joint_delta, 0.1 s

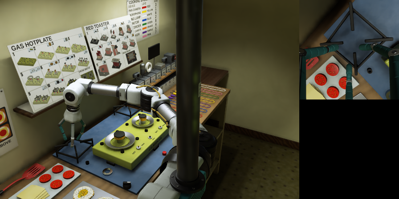R joints 95 40 -90 59 -94 80 2, 742 -287 109, 22 0 -98, -94 -28 -21, 55, tips 0 -34 199, 29 17 200, -29 17 200. Torso joints 343. Base. Camera -211 497 914, 47 -76 -44, -85 -52 -1

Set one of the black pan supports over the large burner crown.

R500501499493506510205530t500484500i515509500m485509500 B500500500
